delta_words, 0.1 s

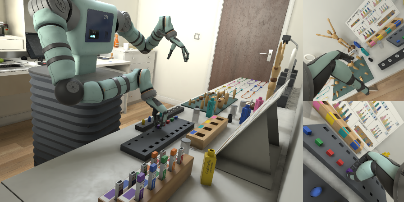R 65 360 846, 0 100 0, 82 0 -57, 0, tips 13 30 104, 14 48 105, 5 37 57. L 151 130 1239, 0 100 0, -91 0 40, 81, tips 13 10 103, 18 -89 104, 3 -90 105. Base. Camera 396, 3 29 96, 100 -10 0

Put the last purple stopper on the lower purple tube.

R left 1 up 13 near 9t501511496i502489496m500500499 L right 0t500500500m500500500 B500500500
